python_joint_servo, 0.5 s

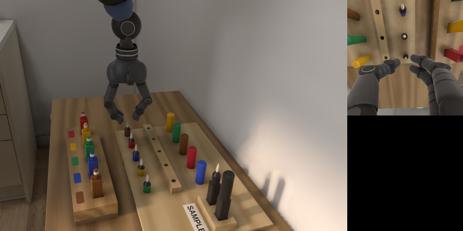R joints 116 3 -118 102 -59 20 2, 682 151 82, 1 0 -100, -100 -10 -1, 24, tips 0 -24 177, 15 22 178, -15 22 178. Torso joints 592. Camera 718 -651 517, 11 87 -47, 99 -9 6
arm.servo_j([2.027, 0.050, -2.060, 1.775, -1.028, 0.347, 0.039])
arm.gripper.move(0.024)
arm.move_thumb(0.000, -0.024, 0.177)
arm.move_index(0.015, 0.022, 0.178)
arm.move_middle(-0.015, 0.022, 0.178)
torso.move(0.592)

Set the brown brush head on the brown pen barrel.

arm.servo_j([1.970, 0.041, -2.084, 1.768, -1.012, 0.290, 0.038])
arm.move_middle(-0.015, 0.023, 0.178)
